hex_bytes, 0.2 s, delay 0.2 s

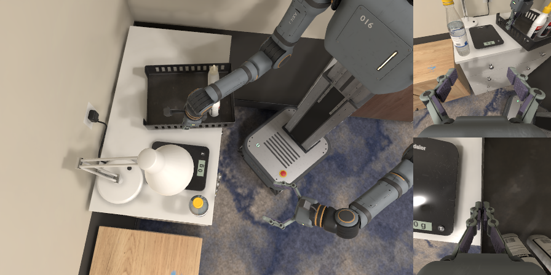R -80 1078 387, -26 96 1, -3 -2 100, 3. L 199 985 99, -82 47 33, 37 0 93, 102. Camera 2077, 0 95 30, 100 0 0

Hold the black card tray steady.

7F475E7FC7E380185DFEE8008008008008008000A3
